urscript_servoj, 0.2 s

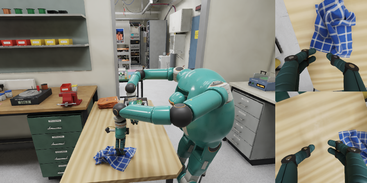R joints 87 48 -76 101 98 -72 6, 423 -41 123, -10 26 -96, 47 86 18, 34, tips 0 -26 145, 12 25 146, -12 25 146. L joints 85 50 -75 78 -91 82 -64, 545 200 100, 1 1 -100, -33 -94 -1, 27, tips 0 23 146, 12 -21 147, -12 -21 147. Torso joints 481. Base. Camera 585 909 668, -17 -93 -32, -98 19 -2
servoj([1.5156, 0.8323, -1.3193, 1.7631, 1.7144, -1.2564, 0.1113]) # right
rq_move(187) # right
set_thumb([0.000, -0.026, 0.145]) # right
set_index([0.012, 0.025, 0.146]) # right
set_middle([-0.012, 0.025, 0.146]) # right
servoj([1.4769, 0.8747, -1.3157, 1.3671, -1.5955, 1.4392, -1.1106]) # left
rq_move(200) # left
set_thumb([0.000, 0.023, 0.146]) # left
set_index([0.012, -0.021, 0.147]) # left
set_middle([-0.012, -0.021, 0.147]) # left
set_torso([0.481])
set_base([0.000, 0.000, 0.0000])

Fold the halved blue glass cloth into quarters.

servoj([1.5474, 0.7656, -1.3490, 1.7308, 1.6715, -1.2809, 0.1441]) # right
rq_move(192) # right
set_thumb([0.000, -0.025, 0.145]) # right
set_index([0.012, 0.025, 0.147]) # right
set_middle([-0.012, 0.024, 0.146]) # right
servoj([1.4419, 0.8704, -1.3268, 1.3452, -1.6135, 1.4028, -1.2294]) # left
rq_move(198) # left
set_index([0.012, -0.022, 0.147]) # left
set_middle([-0.012, -0.022, 0.147]) # left
